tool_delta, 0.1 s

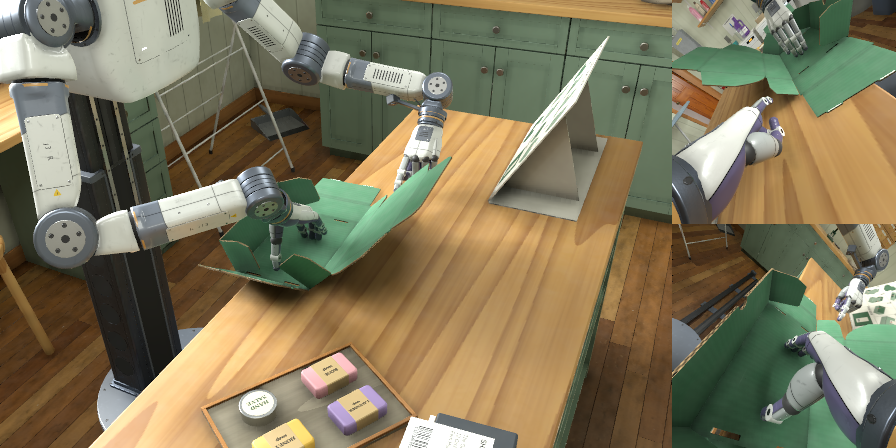R -115 809 1150, 2 100 1, 46 -2 89, 96, tips 16 -10 122, 21 106 124, 4 109 125, -12 107 121, -28 104 102. L 150 813 1397, -5 99 -13, 36 14 92, 0, tips 26 -84 87, 27 -143 97, 5 -40 64, -10 -38 58, -21 -38 55. Base. Camera 1624, -2 55 84, 100 3 0

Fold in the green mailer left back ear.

R501499507502501500500t499502500i500500500m500498501r500500500l500500499 L509469514496500500500t501500500i500500500m500500501r500500500l500500500 B500500500
